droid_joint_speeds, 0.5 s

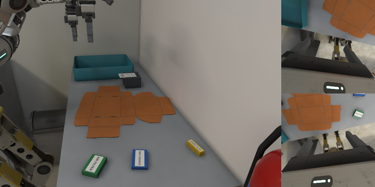R joints 141 2 -122 59 -34 98 -134, 451 -22 414, 0 0 -100, 0 -100 0, 110. L joints -13 127 30 100 127 -95 27, 374 343 347, 1 0 -100, 1 -100 0, 110. Torso joints 387. Base. Camera 439 -877 562, 24 87 -43, 97 -25 3

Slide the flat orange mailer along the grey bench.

[0.00, 0.00, 0.00, 0.00, 0.00, 0.00, 0.00, 0.00, 0.35, -0.19, -0.42, -0.02, -0.11, 0.02, -0.25, 0.00, 0.001, 0.001, 0.000, 0.000]
